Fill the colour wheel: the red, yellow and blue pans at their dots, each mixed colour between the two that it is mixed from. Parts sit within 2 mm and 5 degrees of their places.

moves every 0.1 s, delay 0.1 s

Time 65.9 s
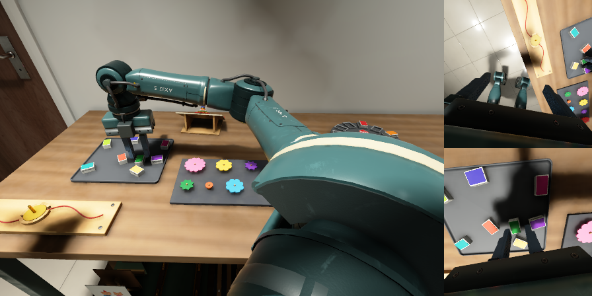C536 R441590360500600499599500512029e515546354 L413545291500600500559500581110e404501217 E446537

hold
hold
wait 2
R499500502
R498500503
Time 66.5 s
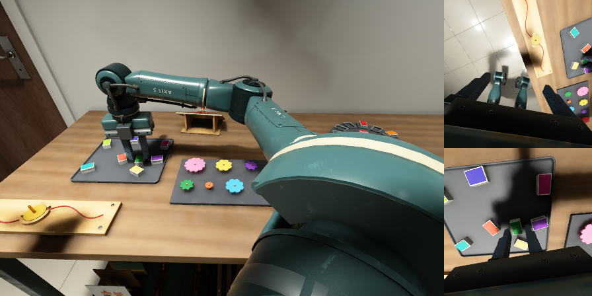C536 R441591360500600499599500512029e515546354 L413545291500600500559500581110e404501217 E446537

R498501502
R499503501
R500507500
R500510500
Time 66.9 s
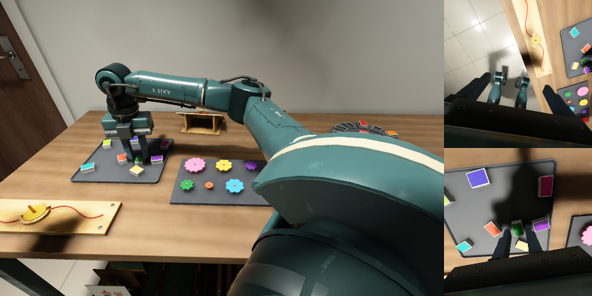C536 R440591361500600500599500512029e515546354 L413545291500600500559500581110e404501217 E446537

R500507500
hold
hold
R500500500500500500496
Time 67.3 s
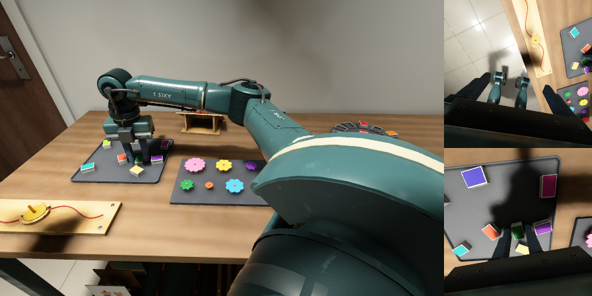C536 R440594361500600500599500512029e515547354 L413545291500600500559500581110e404501217 E446537

hold
R500500500500500500496
hold
R500500500500500500496
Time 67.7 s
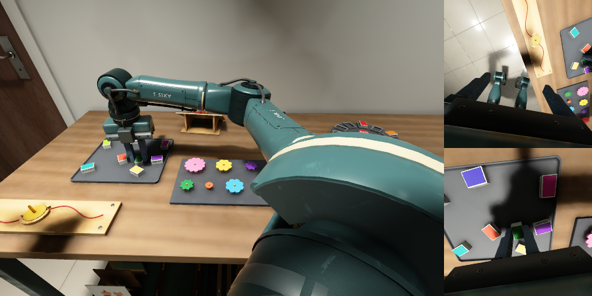C536 R440594361500600500599500512022e515547354 L413545291500600500559500581110e404501217 E446537

hold
R500498500
R500489500
R501480500
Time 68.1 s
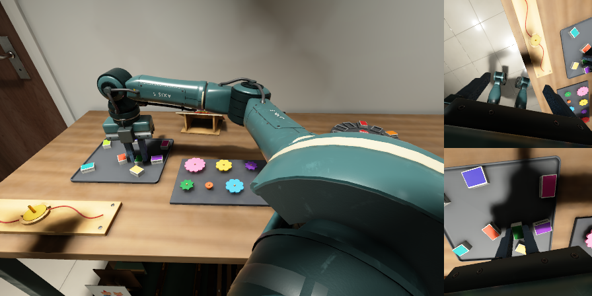C536 R440592361500600500599500512021e515546354 L413545291500600500559500581110e404501217 E446537

R508477500500501500506
R518478501500503500500
R531478501500503500500
R542478501500503500500
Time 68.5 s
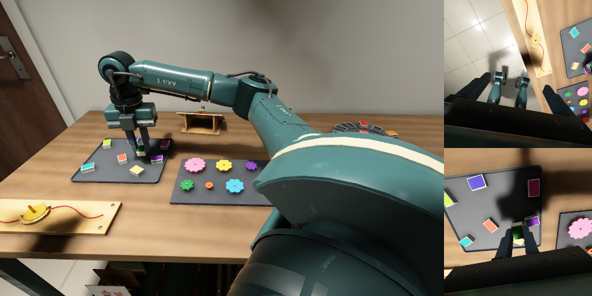C536 R450581362499600500600501509021e522543355 L413545291500600500559500581110e405501217 E446537

R550486502500504500500
R555495502499504499500
R556500502499504499500
R557501502500504499500
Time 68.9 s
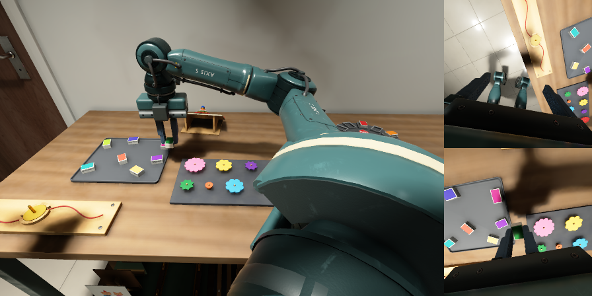C536 R470579363499600500600501503021e543542354 L413545291500600500559500581110e404501217 E446537

R557500502500504500500
R557500502499504500500
R557500502499503499500
R557500502500503499500
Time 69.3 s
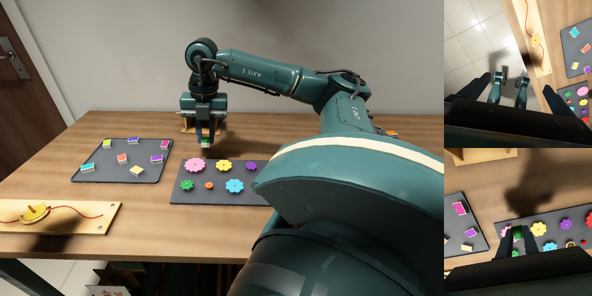C536 R495579364500600500600500498021e567540346 L413545291500600500559500581110e404501217 E446537

R557500502500504500500
R556500502500504500500
R556500502500504500500
R556500502500504500500e534496463
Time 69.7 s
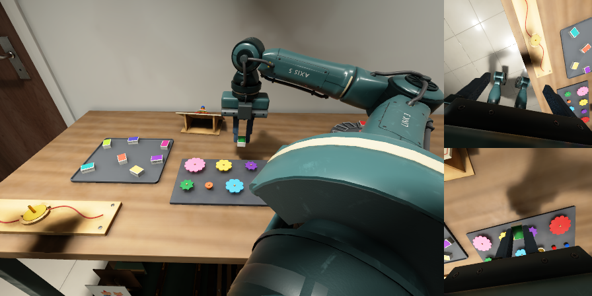C536 R520579365499600500600501492021e586537331 L413545291500600500559500581110e404501217 E446537

R556500502500504500500
R556501502500504500500
R556501502500504499500
R556500502500504499500e517500467
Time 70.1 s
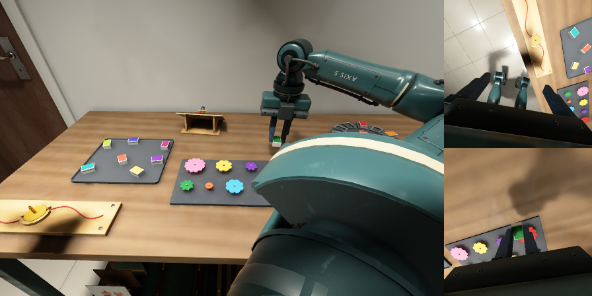C536 R544579365499600500599501486021e598536314 L413545291500600500559500581110e404501217 E446537

R556500503500504500500e514502469
R556500503500504500500e512500470
R557500502500504499500e510500472
R556500502500503499500e507501478
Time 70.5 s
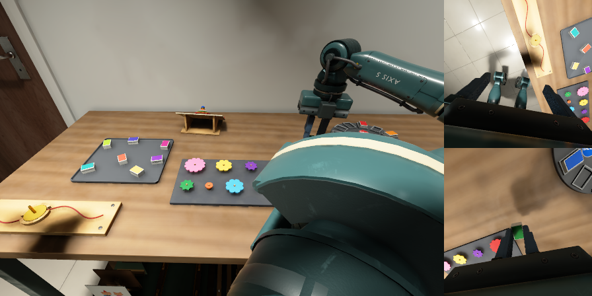C536 R572579367500600499598500479021e604537301 L413545291500600500559500581110e404501217 E446537

R556500502500503500500
R556500503501504500500
R556501503501504499500
R555503502500504499500e501500494
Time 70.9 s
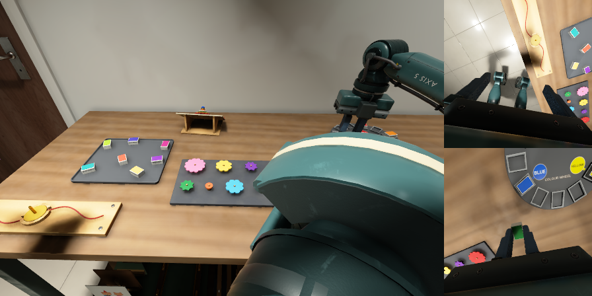C536 R593580368499600500597501475021e606536294 L413545291500600500559500581110e404501217 E446537

R549510502500504499500e501506496
R541517502500504500500e500505499
R529518502500503500500e500504500 Le500500500
R518514501500502499500
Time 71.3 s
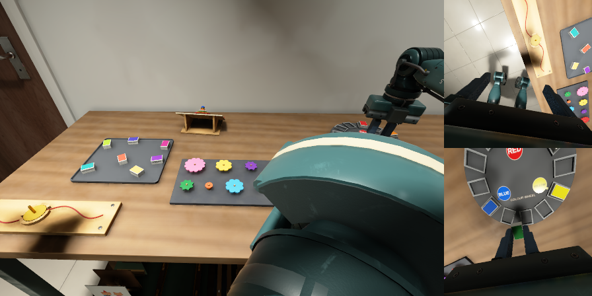C536 R611585368499600499595501470021e606537294 L413544291500600500559500581110e404500217 E446537

R510509501
R505506500
R502502500
hold
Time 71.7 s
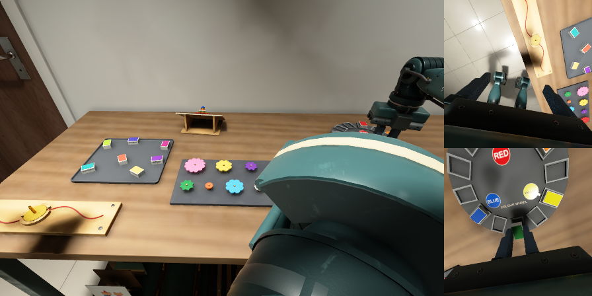C536 R614588368500600499595500469021e606539294 L413545291500600500559500581110e404501217 E446537

R500500500
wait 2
R501502501
R502504502
R501504502
R500504501
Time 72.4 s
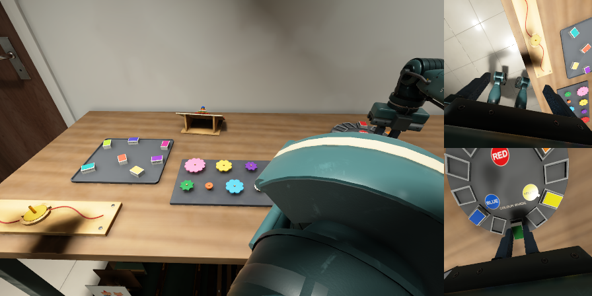C536 R615589369500600499595500469021e606539294 L413545291500600500559500581110e404501217 E446537

R500505500
R500506500
R500506500
R500505500
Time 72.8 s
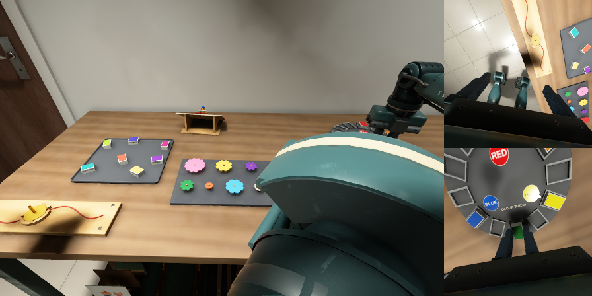C536 R615591369500600499595500469021e606540294 L413545291500600500559500581110e404501217 E446537

R500502500500501500500
hold
hold
R500500500500500500519
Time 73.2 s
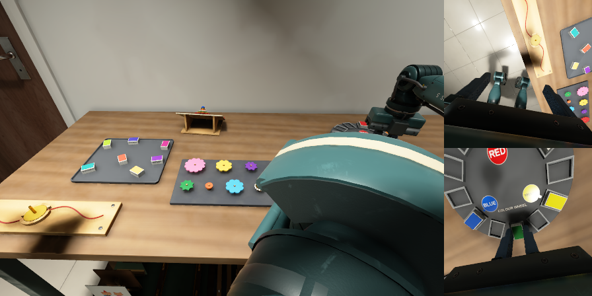C536 R615592369500600499595500468021e606540294 L413545291500600500559500581110e404501217 E446537

hold
hold
hold
R500499500
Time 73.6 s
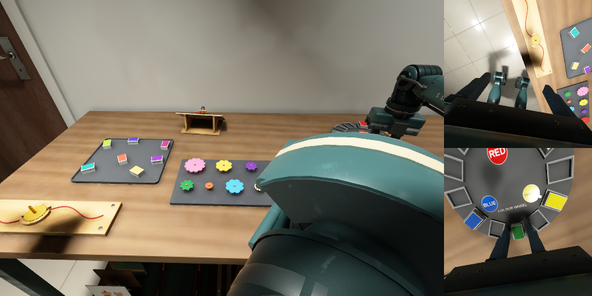C536 R615592369500600499595500468040e606540294 L413545291500600500559500581110e404501217 E446537

R500493500
R498486500
R491483500500498500500
R481484499501496500500e501499498
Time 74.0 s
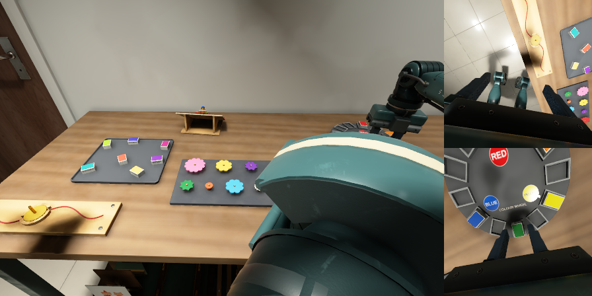C536 R614588369500600499595500468040e606538294 L413545291500600500559500581110e404501217 E446537

R468484499501496501500
R458484498501495501500
R451490498501495500500
R447497497501495500500
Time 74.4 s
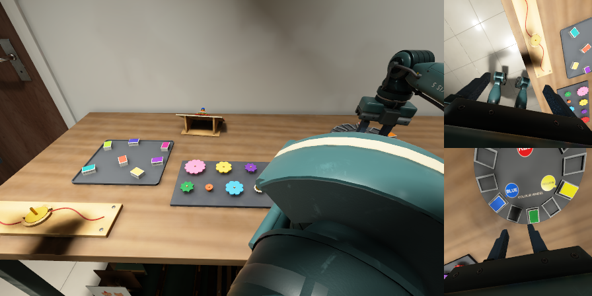C536 R599583368500600501597501475040e606538293 L413546291500600500559500581110e404501217 E446537

R446500498502495501500e499505505
R446500498502495501500e498505509
R446500498501496501500e496503516
R446500498501496501500e495499518
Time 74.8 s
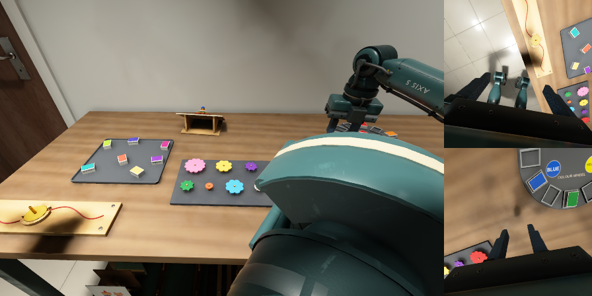C536 R573581367499600504599501483040e605538297 L413545291500600500559500581110e404501217 E446537

R446500498501495501500e493501523
R446500497501495500500
R445499498502495500500
R446500498502495500500
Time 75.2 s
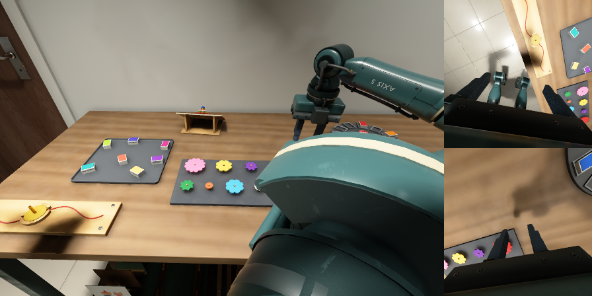C536 R552581366499600506599502489040e601538308 L413545291500600500559500581110e404501217 E446537

R447500498501495500500
R446500498501495501500e479503537
R446500498501495501500e475505538
R446500498502495500500
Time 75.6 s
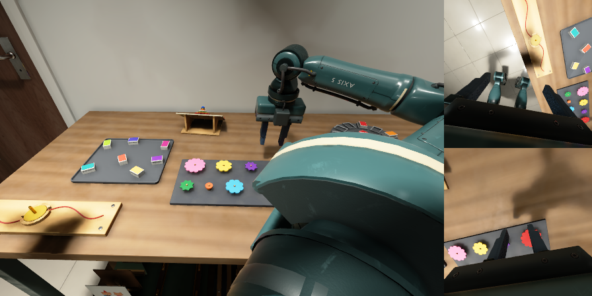C536 R529581365498600508600503497040e592538324 L413545291500600500559500581110e404501217 E446537

R446500497502495500500
R447500498502495500500
R446500498501495500500
R445500498501495500500
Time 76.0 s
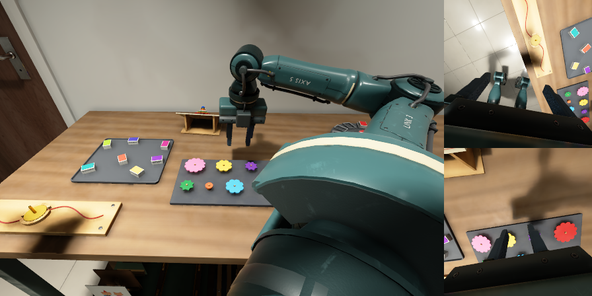C536 R505581364498599511600502504040e576539340 L413545291500600500559500581110e404501217 E446537

R447499498502495500500
R447500498502495500500
R446500498502495500500
R446501499502496500500e450501517
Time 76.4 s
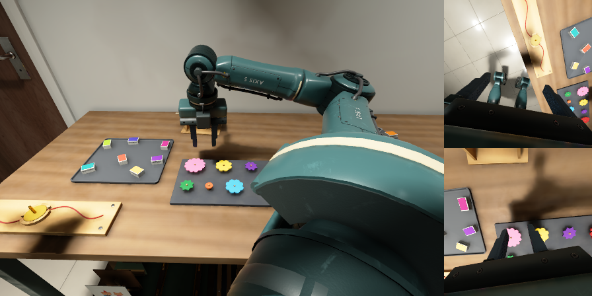C536 R482581363497599513599501512040e554542351 L413545291500600500559500581110e404501217 E446537

R447505498502495500500
R450510498502495500500
R459517499502496500500
R470519499502496500500
